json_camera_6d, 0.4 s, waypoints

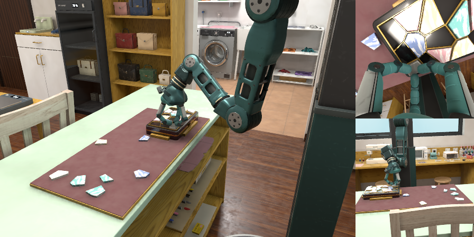R -12 25 1064, 0 92 40, 99 -7 16, 14, tips 0 -16 136, 13 8 137, -13 7 136. Base. Camera 506, 0 -92 -40
{"arm": {"position": [-0.012, 0.025, 1.064], "rotation": [-0.171, -0.391, 0.904, 0.985, -0.071, 0.156], "gripper": 0.014, "thumb": [0.000, -0.016, 0.136], "index": [0.013, 0.008, 0.137], "middle": [-0.013, 0.007, 0.136]}, "base": [0.000, 0.000, 0.000]}

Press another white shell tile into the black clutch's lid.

{"arm": {"position": [-0.010, 0.035, 1.067], "rotation": [-0.171, -0.391, 0.904, 0.985, -0.070, 0.155], "gripper": 0.010, "thumb": [0.000, -0.015, 0.136], "index": [0.013, 0.007, 0.136], "middle": [-0.013, 0.007, 0.136]}, "base": [0.000, 0.000, 0.000]}
